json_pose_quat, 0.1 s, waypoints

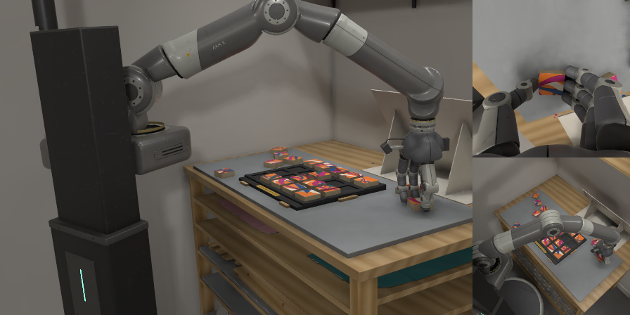R 466 -568 39, 2 2 -100, 78 63 3, 47, tips 0 -36 175, 30 33 177, 0 34 178, -30 34 178. Base. Camera -777 -997 482, 75 62 -24, 62 -78 -6
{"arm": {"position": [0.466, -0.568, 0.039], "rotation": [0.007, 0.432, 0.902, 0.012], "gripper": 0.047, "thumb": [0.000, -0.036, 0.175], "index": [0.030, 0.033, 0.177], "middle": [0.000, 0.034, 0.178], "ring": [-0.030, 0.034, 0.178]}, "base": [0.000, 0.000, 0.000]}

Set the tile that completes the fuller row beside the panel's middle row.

{"arm": {"position": [0.465, -0.567, 0.040], "gripper": 0.033, "thumb": [0.000, -0.031, 0.174], "index": [0.030, 0.030, 0.177], "middle": [0.000, 0.029, 0.177], "ring": [-0.030, 0.032, 0.178]}, "base": [0.000, 0.000, -0.001]}
